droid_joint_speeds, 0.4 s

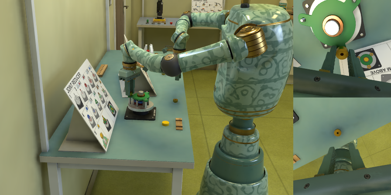R joints 89 45 -101 132 -134 99 -109, 330 -161 960, 0 -1 -100, -22 -98 1, 29. L joints 73 3 -69 58 99 -114 -121, 556 28 934, -1 -1 -100, 47 88 -1, 25. Torso joints 368. Base. Camera 307 1572 1538, 10 -92 -37, -99 -11 2

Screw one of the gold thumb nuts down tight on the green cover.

[0.00, 0.00, 0.00, 0.00, 0.00, 0.00, 0.00, 0.74, -0.04, -0.01, 0.09, 0.00, -0.06, -0.06, -1.41, 1.00, 0.000, 0.000, 0.000, 0.000]
